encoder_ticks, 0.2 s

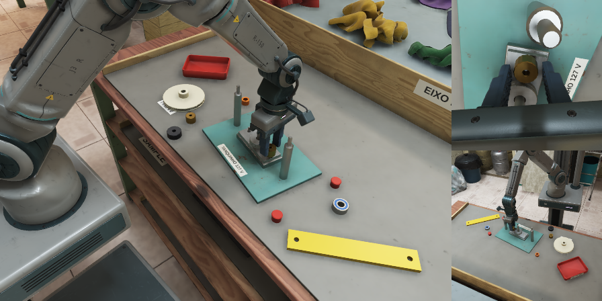R joints 45 38 26 103 -23 44 83, 523 -224 74, 1 0 -100, -100 1 -1, 36. Torso joints 494. Base. Camera 15 -579 661, 50 50 -70, 71 -70 0
2559,2483,2341,3218,1786,2544,2997,36,494,0,0,2048

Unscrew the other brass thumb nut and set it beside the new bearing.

2496,2468,2256,3218,1860,2530,3229,36,494,0,0,2048
